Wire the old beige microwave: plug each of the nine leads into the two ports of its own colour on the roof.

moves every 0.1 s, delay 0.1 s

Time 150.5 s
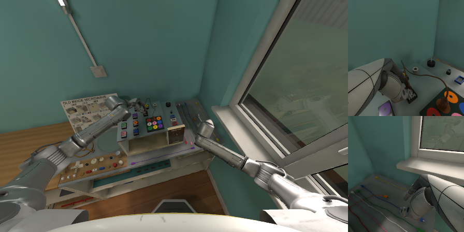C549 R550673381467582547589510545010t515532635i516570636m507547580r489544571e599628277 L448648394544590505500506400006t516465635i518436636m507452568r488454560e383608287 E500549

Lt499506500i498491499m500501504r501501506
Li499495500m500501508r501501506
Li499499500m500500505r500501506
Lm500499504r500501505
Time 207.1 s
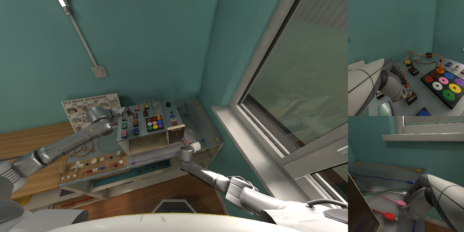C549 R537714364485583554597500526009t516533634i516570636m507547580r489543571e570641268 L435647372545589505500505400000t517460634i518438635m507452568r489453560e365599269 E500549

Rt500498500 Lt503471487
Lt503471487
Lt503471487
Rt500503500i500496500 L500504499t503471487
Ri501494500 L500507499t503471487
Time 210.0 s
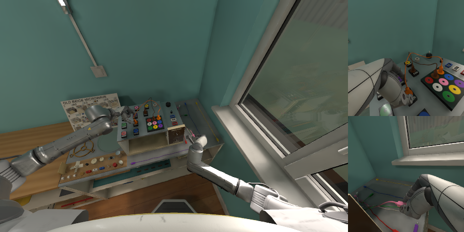C549 R539676361470569566590497543001t516537634i518560635m507549568r489547560e597636258 L435642372545589504500505400022t514476634i516423636m507453579r489457571e362594270 E500549

R505445499512489503500t502518494e531486498 L507472502500501500500
R504445501511490503500t502518494e529485501 L514478505500503500500
R503445503511491503500t502517494e525484505 L519484508500504500500
R501445504511491503500t502517494e522484507 L523488510499505500500
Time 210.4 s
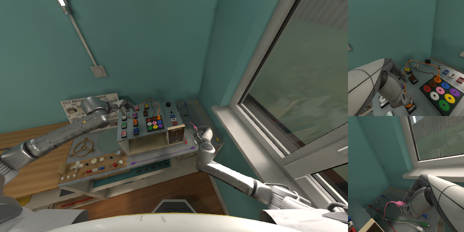C549 R540650362456555571582492556001t516537634i517559635m507549568r489547560e609630259 L439630374545589503497505400022t514476634i516423636m507453580r489457571e362590276 E500549

R500446505510491502500t502517494e520484509 L524490511499505500500
R498450511509492502500t502517494e514485515 L524490511500505500500
R496457521507494502500t502517494e506487524 L523491510500505500500
R492466532505496502500t502517494e498489532 L524491510500505499500
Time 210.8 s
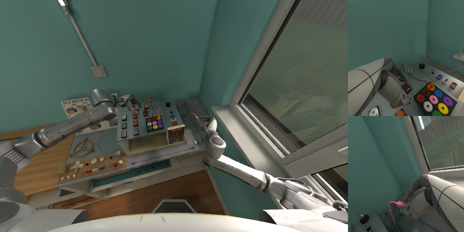C549 R539631366448546572576487564001t516537634i517559635m507549568r489547560e615624265 L448627378545589499490504401022t514476634i516423636m507453580r489457571e367589285 E500549

R489472541504497501500t502517494e490490538 L523490511500505499500
R488476546503498501500t501516495i502485494e486489541 L524491511499505500500
R488477548503498501500t502517494i503484493e484488541 L523491511499505500500
R489474543503498501500t502517494e485486538 L524490510500505499500
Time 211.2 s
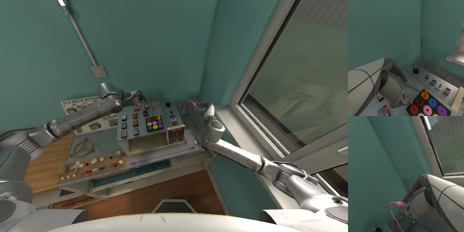C549 R534619384444541572574485566001t516537634i517560635m507549568r489547560e610619281 L458624383545589494482503402022t514476634i516423636m507453580r489457571e373587294 E500549

R490469533t501517494e488485534 L524490509500505500500
R493462519501499500500t501517494e493483529 L524492509500505500500
R495454505t501517495e498482524 L523494510500505500500
R496449496t501514496i502486495e501480521 L522499509500504499500
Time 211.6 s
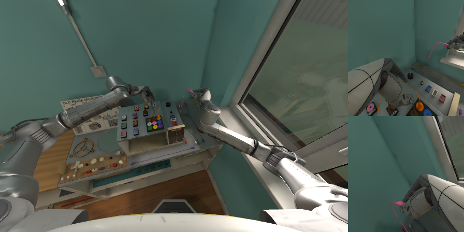C549 R530605396442539571572484567001t516537634i518560635m507549568r489547560e608612292 L468621387545589490475502403022t514476634i516423636m507453580r489457571e380586302 E500549

R497447492t500509497i501491497e501479521 L522504509500504499500
R497446491t500508498i501493498e500478521 L521507509500504500500
R496446491t500508498m500500501e498477522 L521507509500505500500
R497446491t500508498e497475523 L522508509500505500500
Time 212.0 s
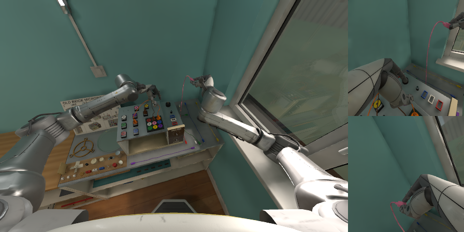C549 R528583393442539571572484567002t516537634i517561636m507549568r489547560e608603301 L477623392545588487469502405022t514476634i516423636m507453580r489457571e388587308 E500549

R497446490t500508498e496474523 L521508510500504500500
R497446490t500509498i501490497e494472524 L521508509500504500500
R496445490t500508498i501491497e493471524 L521507509500504500500
R496447490t500508497e492470523 L521508509500504500500
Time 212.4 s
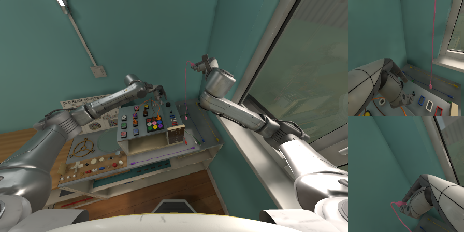C549 R527560390442539571572484567002t516537634i517560636m507549568r489547560e606591311 L486627396544588483462501408022t514476634i516423636m507453580r489457571e397587314 E500549

R496448491t500508497e490469522 L521507509500504499500
R497456492t500508497i501492497r500500501e493474517 L521508509500504499500
R498468493t500508498e494480512 L521508509500504500500
R499481495t500509498e498490506 L521508509500504500500
